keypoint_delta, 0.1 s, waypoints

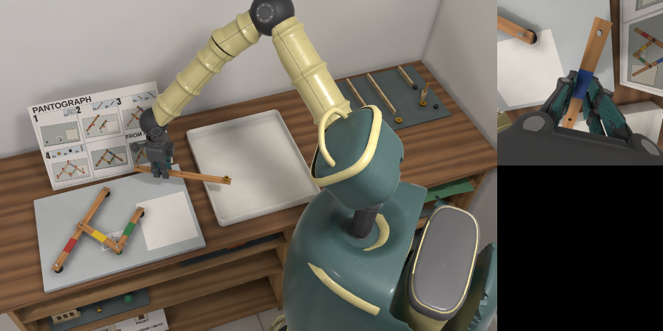R -271 1392 1102, -1 100 0, 16 0 99, 21. Base. Camera 1497, 1 78 63, 100 -1 0

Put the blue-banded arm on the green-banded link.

R442508471497499512506499487 B500500501
